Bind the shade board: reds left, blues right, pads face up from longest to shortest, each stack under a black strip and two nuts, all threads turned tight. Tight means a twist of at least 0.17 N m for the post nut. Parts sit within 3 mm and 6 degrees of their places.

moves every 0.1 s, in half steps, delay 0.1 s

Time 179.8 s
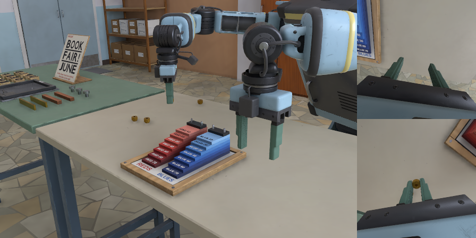C519 R492582532500600500506500400019e522524602 L536577412500600500568500427066e613522409

R549492397500440500500
R548494396500440500500
R549496397500440500500
R549498397499440498500
R549500397499438498500
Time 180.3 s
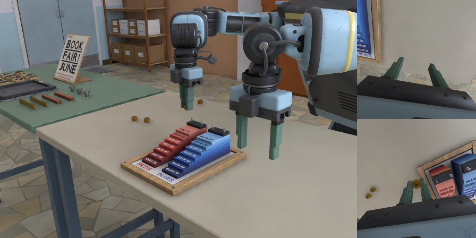C519 R506580503500600500560500420019e524524578 L536577412500600500568500427066e613522409

R549500397498440501500
R546500404498444501500
R541500415500448500500
R530500437500462500500
R520500458498476501500
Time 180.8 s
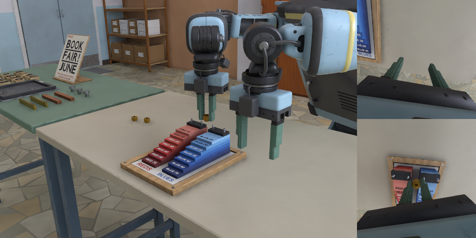C519 R517581479500600500591500458019e533526554 L537577412500600500568500427066e613522409

R510500479498486501500
R503500491500494500500
hold
hold
hold
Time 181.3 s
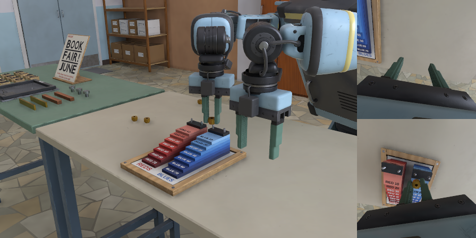C519 R519581476500600500593500464019e535526551 L536577412500600500568500427066e613522409

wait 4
R503500508
R506502516
R506504516
R505506511
R503506508
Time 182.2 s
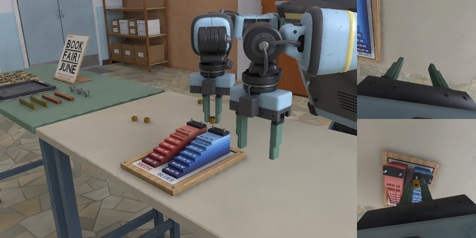C519 R520581479500600500593500464019e533526555 L536577412500600500568500427066e613522409

R501504504
R501504502
R500506500
R500508500
R500510500500498500500
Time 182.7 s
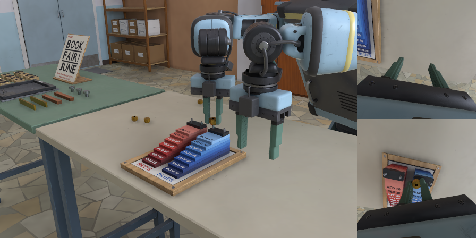C519 R520583480500600500593500464019e532527556 L536577412500600500568500427066e613522409

R500510500
R500510500
R500506500
hold
hold
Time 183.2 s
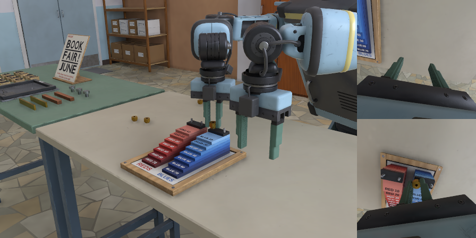C519 R520585480500600500593500464019e532528555 L536577412500600500568500427066e613522409

R500502500500546500500
R500502500498592501500e500490500
R500502500498608501500
R500502500500608500500
R500502500500608500500
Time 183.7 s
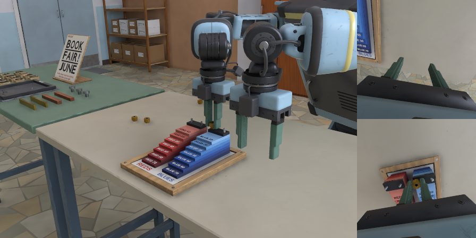C519 R520585480500600500553500415019e532527555 L537577412500600500568500427066e613522409

R500502500500608500500
R500502500499610503500
R500502500499610503500
R500502500498608501500
R500502500498608501500
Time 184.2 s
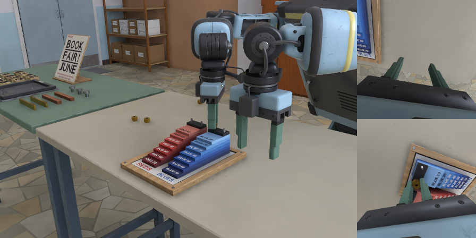C519 R520585480500600500446500416019e532526555 L537577412500600500568500427066e613522409

R500502500498610501500e501490497
R500502500498610501500
R500502500498608501500
R500502500498608501500
R500502500500608500500
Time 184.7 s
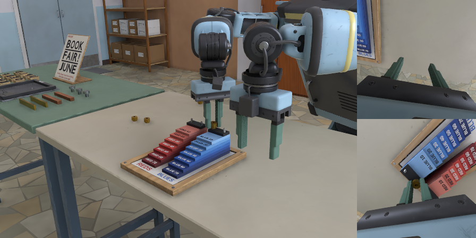C519 R520585480500600500400500504019e533524556 L536577412500600500568500427066e613522409

R500502500500608500500
R500502500499608503500e503484498
R500502500499608503500
R500502500500608500500
R500500500500608500500
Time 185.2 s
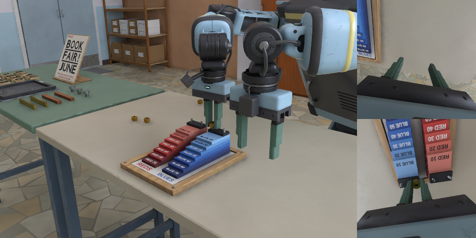C519 R520585480500600500443500582019e533521555 L537577412500600500568500427066e613522409

R498500501501610502500
R498500501501608502500
R498500501498608501500
R498500501498608501500
R500500500500608500500
